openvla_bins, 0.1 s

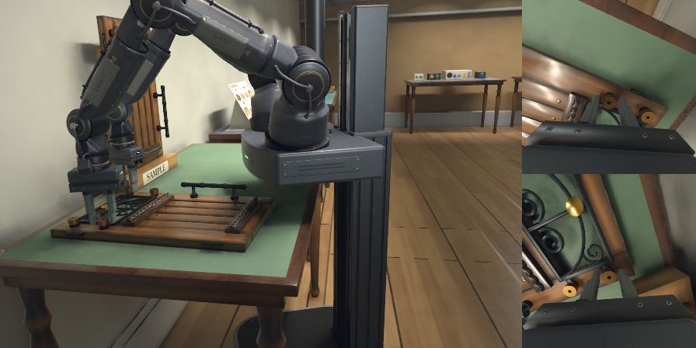R -387 38 1216, 4 96 27, -85 -11 52, 34. L -369 103 969, 4 96 26, -100 6 -6, 34. Base. Camera 385, -4 -96 -26

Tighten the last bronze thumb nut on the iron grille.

128 128 128 126 88 117 79 128 128 128 127 90 117 80 128 128 128
